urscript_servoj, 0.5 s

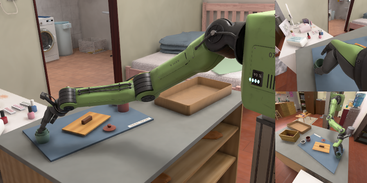R joints 24 49 56 -60 115, 510 -713 80, 56 -26 -79, -42 -91 0, 39, tips 14 10 125, 15 84 126, 6 44 74, -10 40 66. Torso joints 698. Base. Camera 753 397 608, -51 -79 -35, -83 56 -5
servoj([0.4118, 0.8524, 0.9762, -1.0517, 2.0126])
rq_move(152)
set_thumb([0.014, 0.010, 0.125])
set_index([0.015, 0.084, 0.126])
set_middle([0.006, 0.044, 0.074])
set_ring([-0.010, 0.040, 0.066])
set_torso([0.698])
set_base([0.000, 0.000, 0.0000])

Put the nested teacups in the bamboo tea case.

servoj([0.6257, 0.8256, 0.7913, -1.1460, 1.6133])
rq_move(132)
set_thumb([0.015, 0.005, 0.125])
set_index([0.015, 0.089, 0.126])
set_base([0.000, 0.000, 0.0003])
